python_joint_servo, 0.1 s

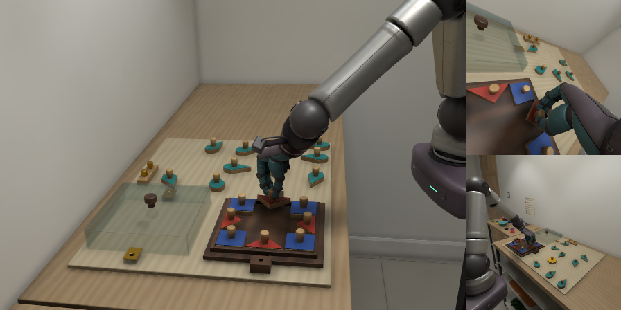R joints -40 32 -22 99 -34 54 106, 533 73 73, -1 -4 -100, 43 -90 3, 10, tips 16 32 124, 24 57 125, 7 57 126, -10 42 56, -22 42 51. Torso joints 644. Base. Camera 684 1126 626, -6 -92 -40, -100 8 -4
arm.servo_j([-0.697, 0.561, -0.386, 1.730, -0.596, 0.943, 1.854])
arm.gripper.move(0.010)
arm.move_thumb(0.016, 0.032, 0.124)
arm.move_index(0.024, 0.057, 0.125)
arm.move_middle(0.007, 0.057, 0.126)
arm.move_ring(-0.010, 0.042, 0.056)
arm.move_little(-0.022, 0.042, 0.051)
torso.move(0.644)
base.move(0.000, 0.000, 0.000)

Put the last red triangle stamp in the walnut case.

arm.servo_j([-0.697, 0.577, -0.387, 1.735, -0.597, 0.927, 1.866])
arm.gripper.move(0.000)
arm.move_thumb(0.016, 0.044, 0.121)
arm.move_index(0.023, 0.051, 0.123)
arm.move_middle(0.006, 0.051, 0.123)
arm.move_ring(-0.011, 0.042, 0.056)
